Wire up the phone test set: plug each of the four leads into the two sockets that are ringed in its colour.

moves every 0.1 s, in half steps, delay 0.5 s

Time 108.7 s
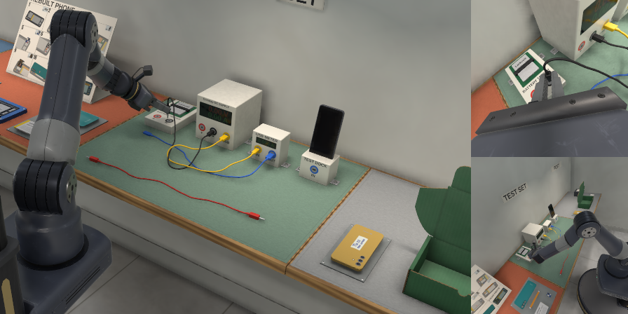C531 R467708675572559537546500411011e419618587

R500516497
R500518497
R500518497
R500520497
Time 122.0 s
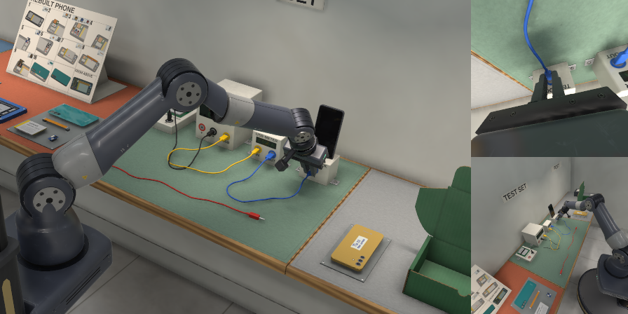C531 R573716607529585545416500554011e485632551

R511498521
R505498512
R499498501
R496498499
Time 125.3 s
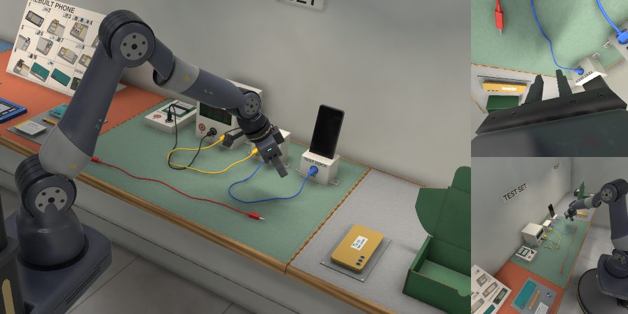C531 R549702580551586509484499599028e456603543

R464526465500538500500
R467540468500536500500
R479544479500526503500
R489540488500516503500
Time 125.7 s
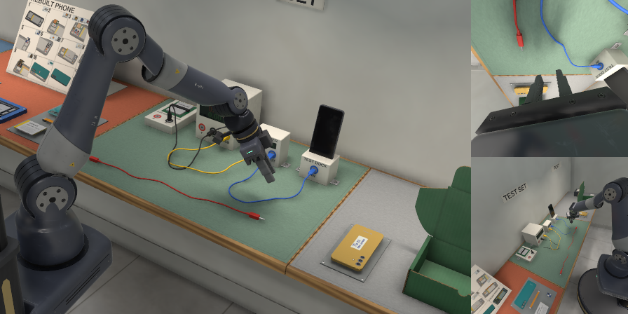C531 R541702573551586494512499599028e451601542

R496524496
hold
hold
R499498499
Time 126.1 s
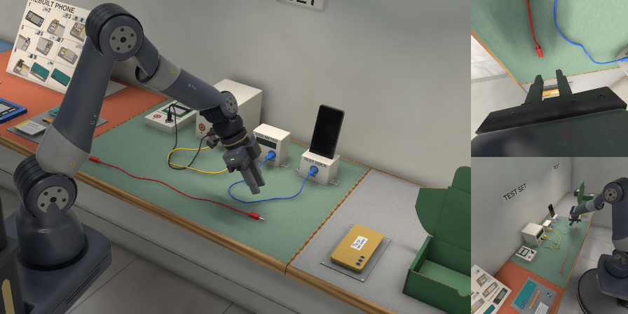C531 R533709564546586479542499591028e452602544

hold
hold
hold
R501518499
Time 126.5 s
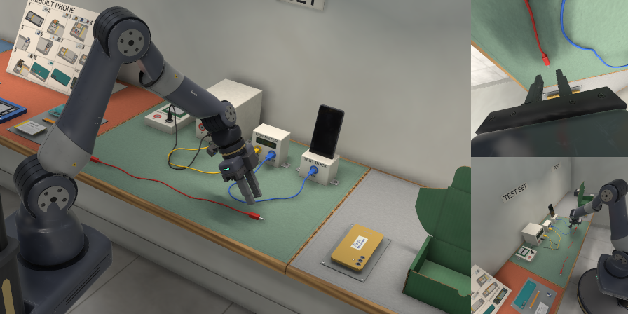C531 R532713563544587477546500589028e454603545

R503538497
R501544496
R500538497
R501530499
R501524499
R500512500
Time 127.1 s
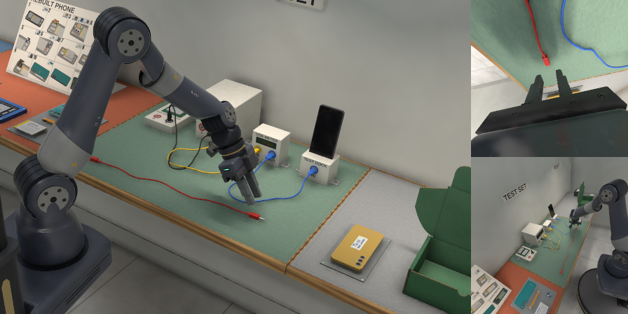C531 R532715563544587477546500589028e455604546

hold
hold
R499500499499500499471
hold
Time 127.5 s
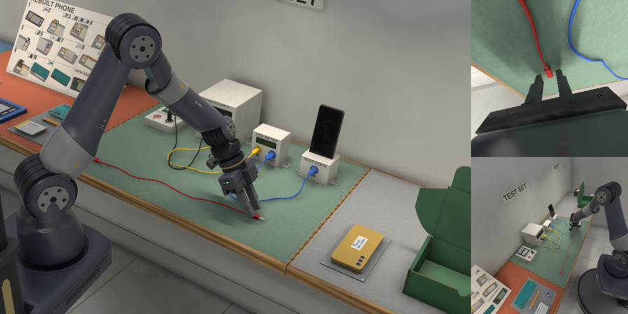C531 R533723563544587477546500589028e460607548

R499500499500500500500
hold
hold
hold
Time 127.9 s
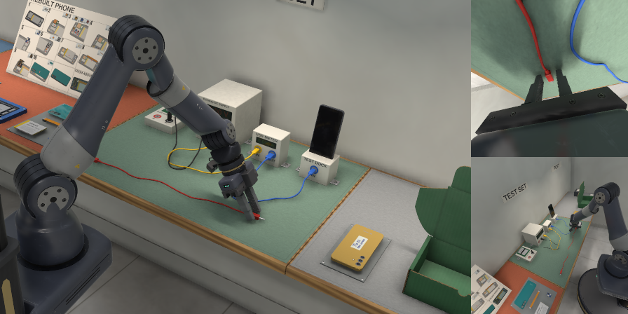C531 R533725563545586477546500589025e461608549

hold
hold
R499472501500498500500
R496444504500494500500
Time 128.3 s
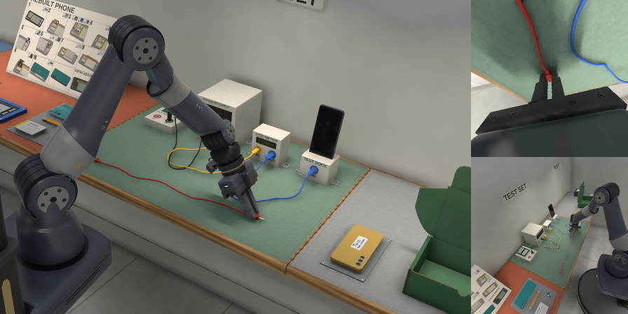C531 R533725563545586477546500589011e461608549

R488428516500484500500
R481426534500474500500
R471444554500468500500
R465470570500466500500
R465488573500464500500
R466496569500464500500
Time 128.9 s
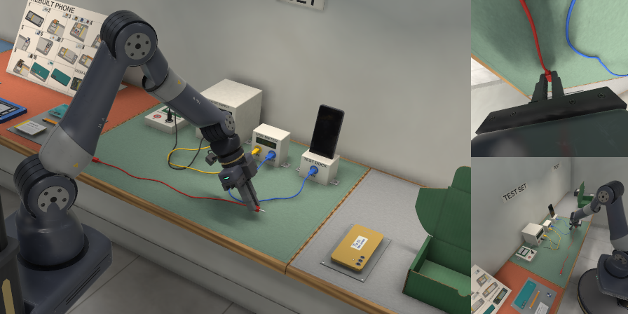C531 R532717564546586479543500590011e457605547

R468498566501464501500
R471498563501466501500
R472498561500466500500
R472498561500464500500
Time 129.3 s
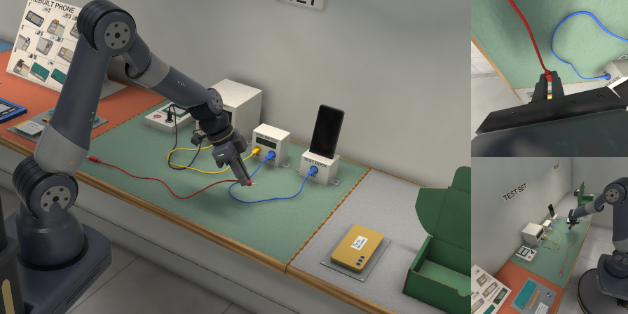C531 R526707577550586490519500598011e446600545

R472498561500464500500
R474498560501464501500
R475498558501464501500
R474498560501464499500
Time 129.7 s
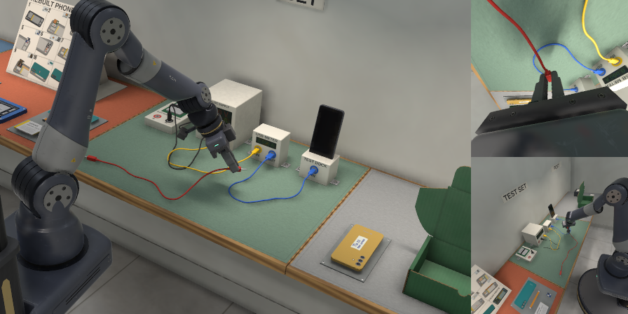C531 R518707593550586505489501599011e442599547

R474498562501464499500
R475498564500466500500
R474496568500464500500
R473496572501464501500
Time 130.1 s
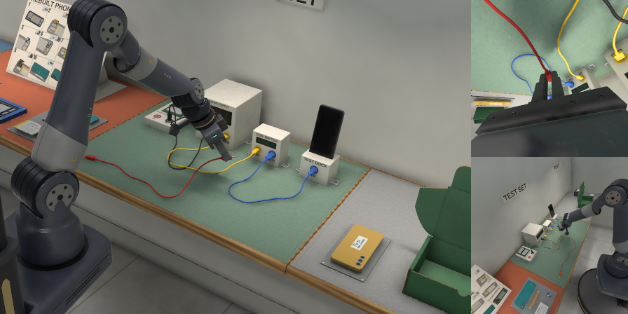C531 R512707606546587519462500593011e441599550

R469500574501464501500
R465502579500464500500
R465502576500468500500
R466502569500474500500
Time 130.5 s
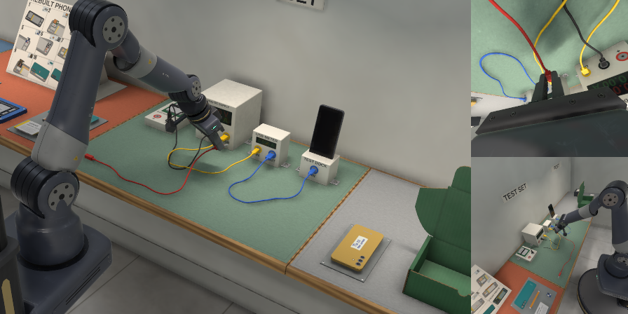C531 R507706621540586531439501579011e441601553

R469504553500484500500
R477502535501492501500
R487500518
hold
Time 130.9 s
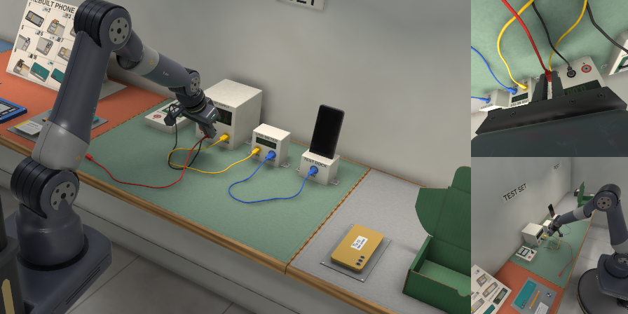C531 R500707636531587539422500562011e442603558

hold
hold
hold
hold
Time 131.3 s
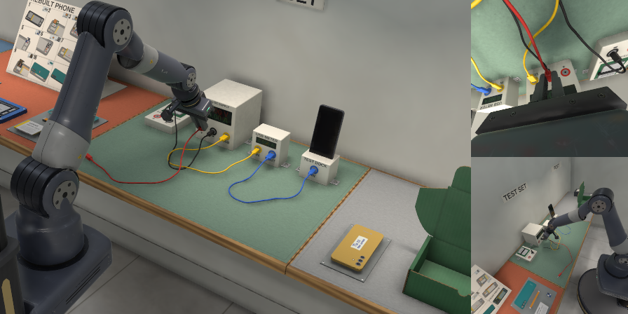C531 R495707647527587542416500554011e442606564

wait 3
R489514506501500499500
R478528518
R474534523501500499500
R480528522501500499500
R489520522501500499500
R500508518
R505504515
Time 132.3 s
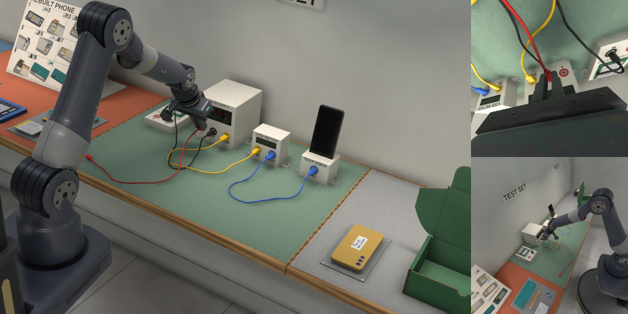C531 R493710648527586543416500554011e442607567

R508500512
R508498509
R509496511
R511498515
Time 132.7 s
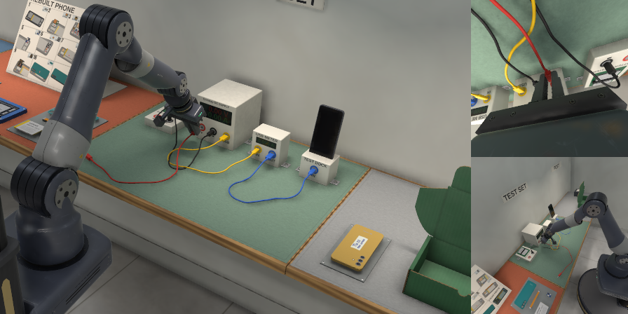C531 R489715653528586543416500554011e442610571

R512498513
R512498516
R515500519
R517500523
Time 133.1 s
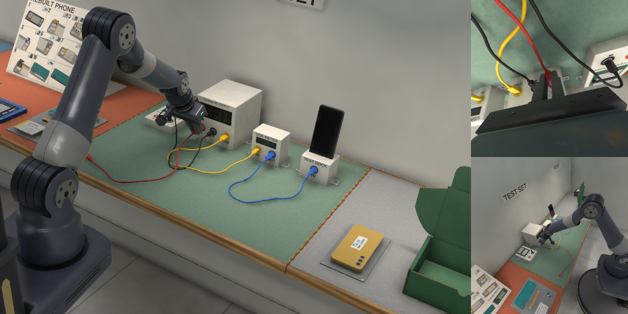C531 R490716656528586543416500554011e442611573

R517500523
R515500522
R515500519
R509500511
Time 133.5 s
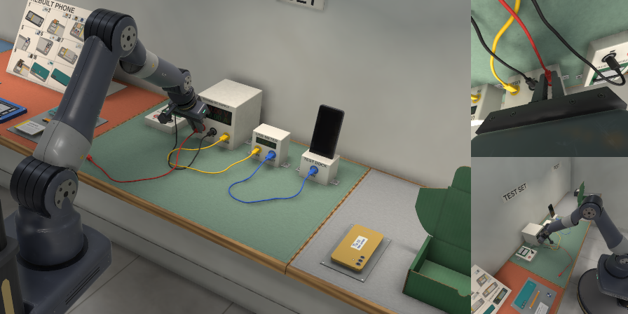C531 R492716658527587542416500554011e443613574

R503500500
R500500497
R500500494
hold
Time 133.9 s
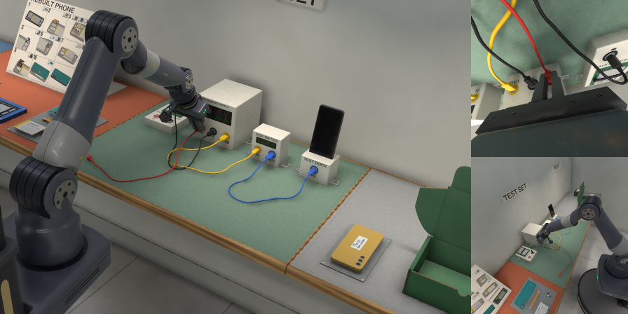C531 R492716659527587541416501554011e444614575

hold
R500498494500500500514
hold
R500498497
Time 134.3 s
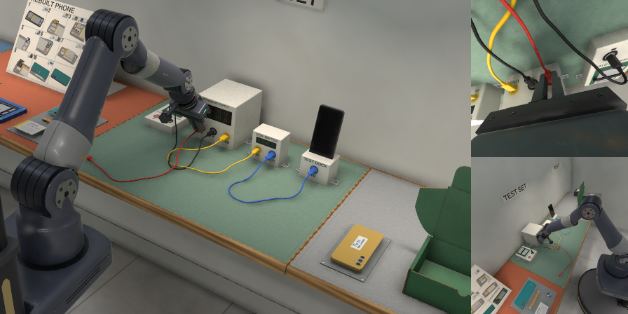C531 R492716659527586543416500554011e444613575

hold
hold
hold
R489476485
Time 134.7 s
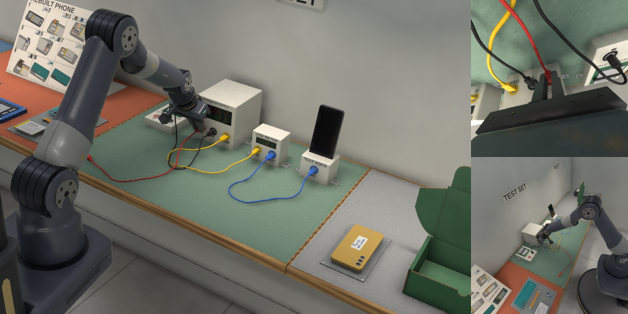C531 R492716658528586543415500553018e443613574

R477454472500498500500
R458440460501488499500
R442444454503476500500
R428454455503468500500
R420472458501464501503
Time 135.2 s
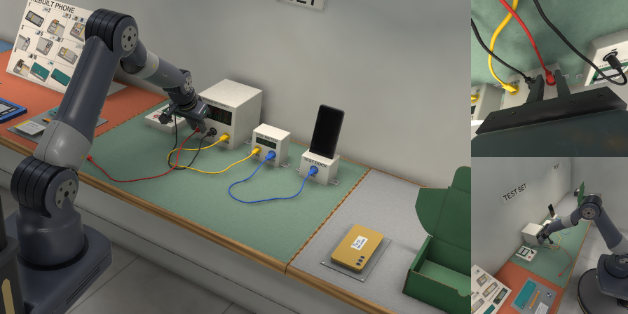C531 R492716658528586543416500554025e443612573

R419486465501464501500
R422496468503464500500
R425500470503464500500
R426500472501464501500
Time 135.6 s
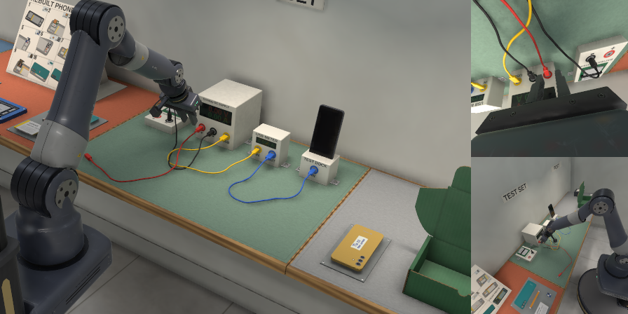C531 R483705651524585547411500545025e437604563

R426500472501464501500
R428500473503462500500
R426500472503462500500
R426500472501464501500
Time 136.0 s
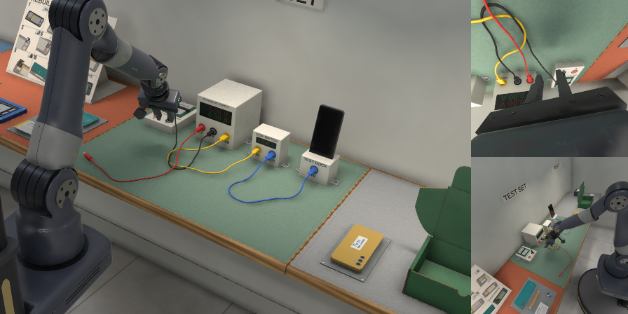C531 R466701643510584553402500520028e430597553

R426498472501464501500
R422500471504462501503
R417504469504464501500
R416514468501464501500
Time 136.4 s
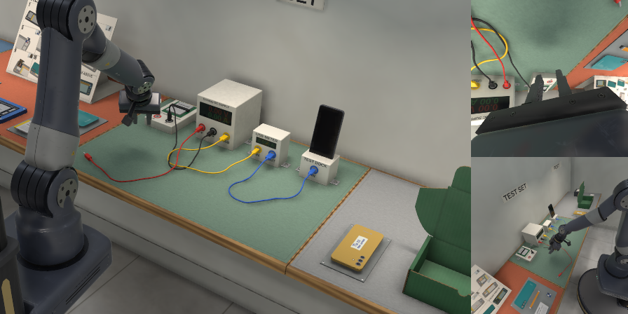C531 R447701636493583555401500488028e425594546

R426532472501468501500
R441546477501472501500
R462548485501480501500
R485542492500490500500
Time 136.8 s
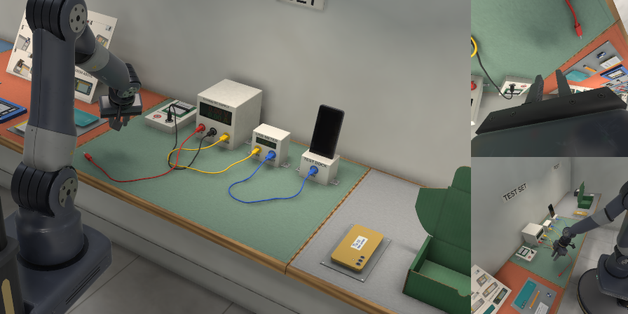C531 R432701631480582554406500465031e422593542

R499524499
hold
R501498499
hold
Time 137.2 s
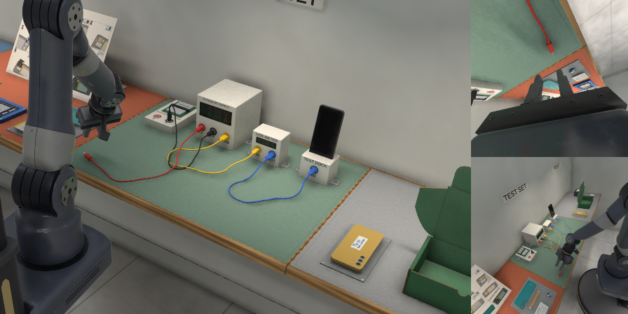C531 R415709624466581548419500442031e421594547

hold
R501518499
R500536497
R500544497500498500500
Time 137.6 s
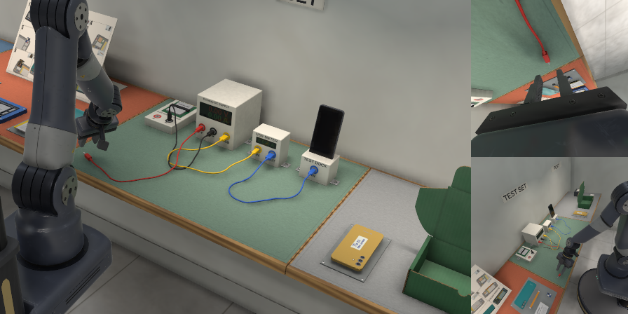C531 R414713624465581547420500440031e422595550

R500538497
R501530499
R501522499
R501512499
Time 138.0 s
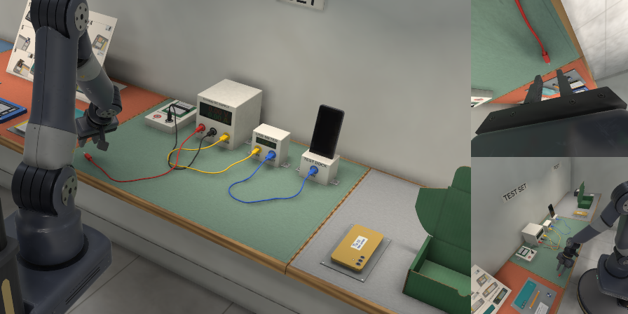C531 R414716624465581547420500440031e423597554

hold
hold
R501500499500500500469
hold
